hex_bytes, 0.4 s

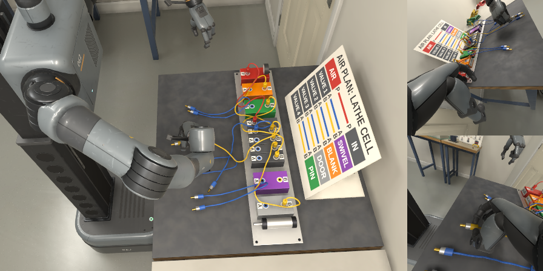R -127 1093 666, -37 93 -5, 8 8 99, 0, tips 16 33 107, 25 55 109, 6 44 64, -13 41 57. L -52 1015 1090, 0 100 1, -59 -1 80, 39, tips 17 -8 116, 27 -85 117, 6 -44 75, -13 -40 66. Base. Camera 1137, -4 84 54, 100 5 0

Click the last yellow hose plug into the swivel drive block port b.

6626D65237134BA89DFFF81586F7C28007A67B58008008007FE81B7F380080080080080080095A800800800800800800800800800800800800800800800
